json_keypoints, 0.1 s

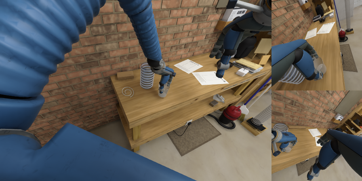R 660 -158 422, 0 0 -100, 100 0 0, 154, tips 26 -17 196, 37 167 199, 7 168 200, -22 168 194. L 755 52 119, -1 -7 -100, -97 25 0, 76, tips 27 -20 198, 37 -122 200, 7 -122 200, -22 -117 194. Camera 99 29 673, 67 27 -69, 38 -93 0
{"right": {"points": [660.9, -158.2, 542.3, 573.7, -158.2, 422.6, 747.3, -158.1, 422.0], "thumb": [26.3, -17.3, 196.4], "index": [37.1, 167.0, 198.5], "middle": [7.0, 167.8, 199.6], "ring": [-22.1, 168.4, 193.7]}, "left": {"points": [756.3, 60.4, 238.4, 708.4, 64.5, 118.5, 800.8, 40.2, 118.9], "thumb": [26.5, -20.5, 198.3], "index": [36.9, -122.1, 199.7], "middle": [7.0, -121.8, 199.7], "ring": [-21.8, -116.6, 193.7]}}

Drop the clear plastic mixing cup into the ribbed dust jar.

{"right": {"points": [660.1, -158.1, 542.6, 573.2, -158.2, 422.7, 746.8, -158.1, 422.5]}, "left": {"points": [757.8, 63.8, 308.9, 717.3, 65.3, 189.1, 795.0, 46.3, 189.3], "thumb": [26.8, -28.9, 198.0], "index": [36.8, -116.7, 199.3], "middle": [7.1, -118.6, 199.2], "ring": [-21.8, -116.4, 193.7]}}
